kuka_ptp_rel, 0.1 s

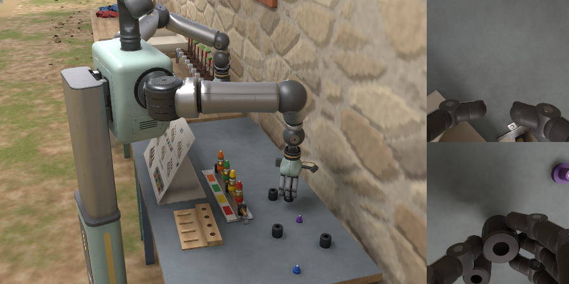R joints 93 29 -125 87 -57 4 -76, 554 -208 66, 0 -1 -100, -71 -71 0, 30, tips 0 -23 144, 23 17 146, 0 25 148, -23 17 145. L joints 112 47 -129 93 -66 13 -96, 559 345 199, 1 0 -100, 63 -77 1, 20, tips 0 20 129, 23 -102 129, 0 -18 130, -23 -102 129. Torso joints 857. Base. Camera -346 -1374 1006, 40 80 -45, 89 -45 0

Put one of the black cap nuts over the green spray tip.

R: PTP_REL {A1 1.65, A2 -0.88, A3 -0.08, A4 3.49, A5 -0.35, A6 -0.47, A7 -3.28}
R: GRIP(15.0)
R: SET_middle({middle_x 0.0, middle_y 1.8, middle_z 1.0})
L: PTP_REL {A1 -0.01, A2 -0.03, A3 0.00, A4 -0.05, A5 0.00, A6 0.03, A7 -0.01}
L: GRIP(20.2)
